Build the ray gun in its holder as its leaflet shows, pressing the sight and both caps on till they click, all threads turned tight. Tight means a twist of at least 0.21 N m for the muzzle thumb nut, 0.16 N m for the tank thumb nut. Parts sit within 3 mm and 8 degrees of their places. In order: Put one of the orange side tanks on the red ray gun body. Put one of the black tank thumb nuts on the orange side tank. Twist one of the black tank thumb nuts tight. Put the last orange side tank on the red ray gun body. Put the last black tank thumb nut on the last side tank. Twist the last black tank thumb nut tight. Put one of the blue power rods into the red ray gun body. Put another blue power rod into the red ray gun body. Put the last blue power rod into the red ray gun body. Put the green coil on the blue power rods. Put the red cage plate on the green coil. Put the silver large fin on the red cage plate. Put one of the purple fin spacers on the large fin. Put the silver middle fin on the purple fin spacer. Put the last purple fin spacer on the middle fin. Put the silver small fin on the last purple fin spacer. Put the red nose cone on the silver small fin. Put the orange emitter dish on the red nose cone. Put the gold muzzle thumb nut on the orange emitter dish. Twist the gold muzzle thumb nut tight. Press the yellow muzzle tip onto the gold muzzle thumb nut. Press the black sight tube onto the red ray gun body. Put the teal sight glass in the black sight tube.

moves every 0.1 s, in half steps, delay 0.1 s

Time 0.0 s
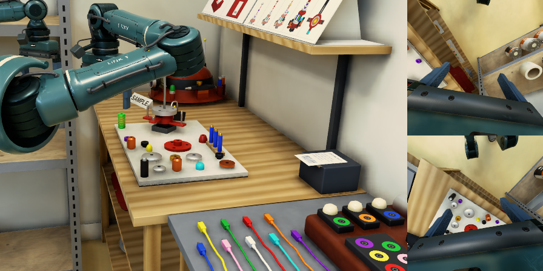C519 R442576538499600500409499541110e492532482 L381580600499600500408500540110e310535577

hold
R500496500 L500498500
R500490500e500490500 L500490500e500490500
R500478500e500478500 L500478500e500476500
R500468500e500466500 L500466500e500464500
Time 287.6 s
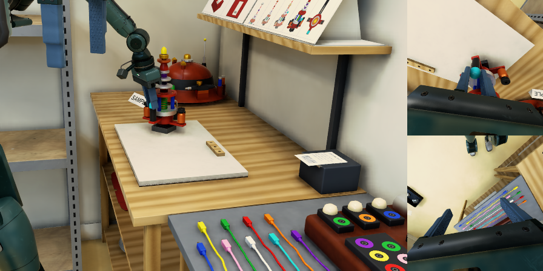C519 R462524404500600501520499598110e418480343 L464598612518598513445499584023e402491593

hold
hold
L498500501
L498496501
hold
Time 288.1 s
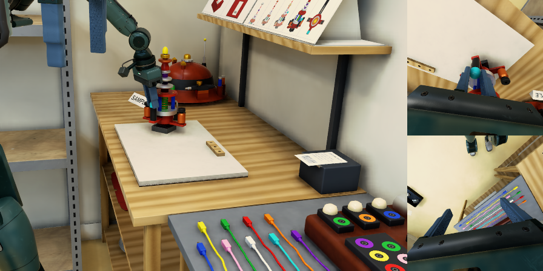C519 R462524404500600501520499598110e418480343 L464598612517598512445499584023e402491593

hold
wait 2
L500500500
L500502500501500502510
L500502500501500502509
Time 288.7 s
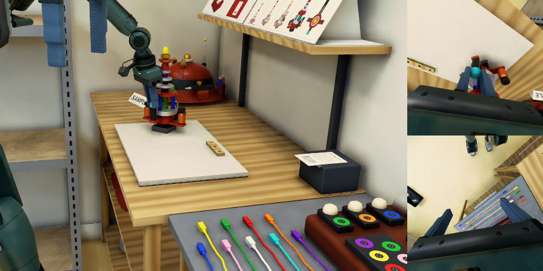C519 R462524404500600501520499598110e418480343 L464598612517598512445499584023e402491593

hold
hold
L499498498
L499486498
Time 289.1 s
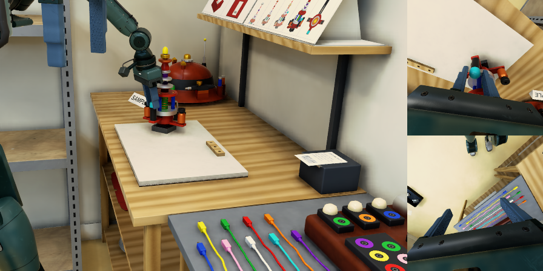C519 R462524404500600501520499598110e418480343 L464598612516598512445499584032e402491593

L496470495500500500540
L489456480500500500540
L479448462500500500540
L470440445500500500540
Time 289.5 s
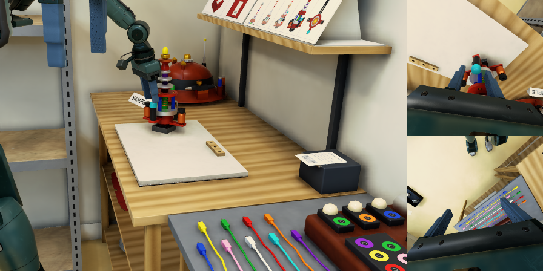C519 R462524404500600501520499598110e418480343 L462590608516598512445499584053e397486592

L464438434499500498540
L462444435500500500540
L468454446500500500539
L481468464
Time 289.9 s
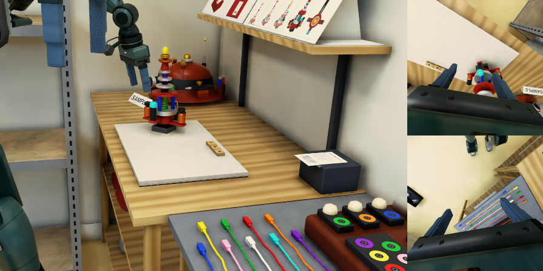C519 R462524404500600501520499598110e418480343 L455578596517598513445499584089e387475588

L488482479
L494492489
L499498496
hold
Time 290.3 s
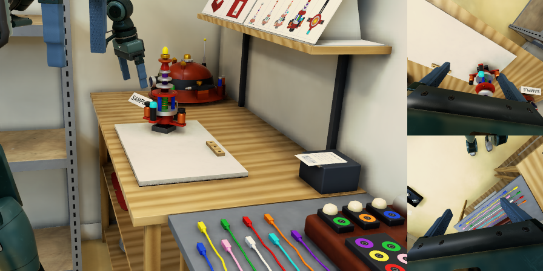C519 R462524404500600501520499598110e418480343 L453575593517598512445499584110e385473586

hold
hold
hold
hold
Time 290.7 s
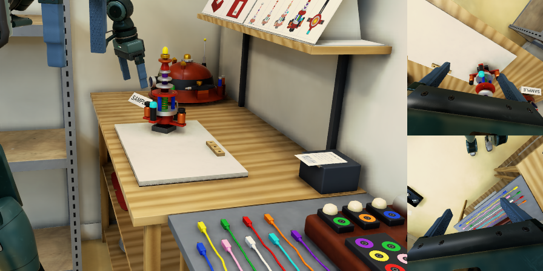C519 R462524404500600501520499598110e418480343 L453575593517598512445499584110e385473586

hold
hold
hold
hold
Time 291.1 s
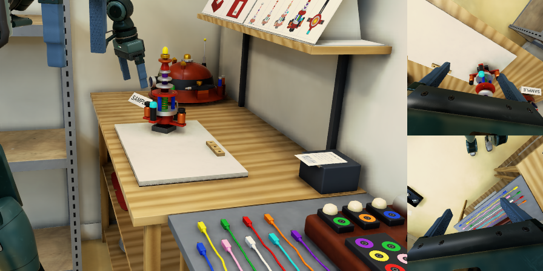C519 R462524404500600501520499598110e418480343 L453575593517598512445499584110e385473586

done
